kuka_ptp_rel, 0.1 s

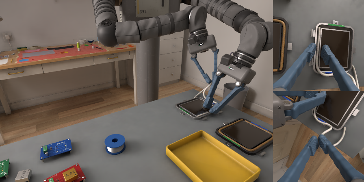R joints 63 6 -80 99 73 -108 157, 519 122 80, 44 16 -88, -50 -78 -39, 2. L joints 64 23 -69 66 -120 88 -66, 626 63 27, -3 -44 -90, -97 -22 14, 14. Camera 1094 -279 335, -89 16 -42, 19 98 -3

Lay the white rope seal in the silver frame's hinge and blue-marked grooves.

R: GRIP(0.0)
L: PTP_REL {A1 0.16, A2 0.08, A3 -0.01, A4 0.19, A5 0.02, A6 0.16, A7 0.10}
